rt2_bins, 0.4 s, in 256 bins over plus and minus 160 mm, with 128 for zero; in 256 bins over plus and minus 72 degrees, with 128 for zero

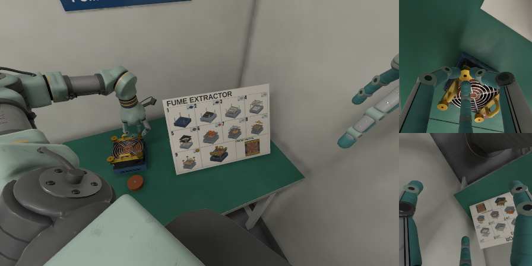R 448 -56 433, 0 0 -100, 0 100 0, 142, tips 0 -82 147, 71 41 147, -71 41 147. L 343 564 107, 0 0 -100, 34 -94 0, 17, tips 0 16 146, 14 -9 146, -15 -8 146. Base. Head 38 46. Camera 88 52 645, 54 43 -72, 62 -79 0

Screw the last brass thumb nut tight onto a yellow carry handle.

0 128 128 128 128 128 128 0 128 128 128 128 128 128 128 128 128 129 128 128 128 128 40 250 128 128 128 128 128 128 128 128 128 128 128 128 128 128
